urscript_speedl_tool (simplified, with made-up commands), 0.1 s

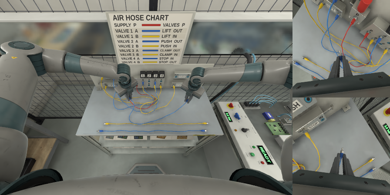R 295 641 456, 10 99 9, 74 -1 -67, 11. L -118 607 454, -2 99 15, 74 -9 67, 11. Base. Head 0 53. Camera 736, 0 80 60, 100 0 0

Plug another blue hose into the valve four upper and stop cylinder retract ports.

right: speedl(in_tool([0.095, -0.022, 0.001, 0.06, -0.03, -0.58]), a=5)
right: rq_move(254)
left: speedl(in_tool([-0.082, 0.212, -0.014, -0.17, -0.06, 0.54]), a=5)
left: rq_move(255)
set_base([0.000, 0.000, 0.00])
set_head([0.00, 0.00])
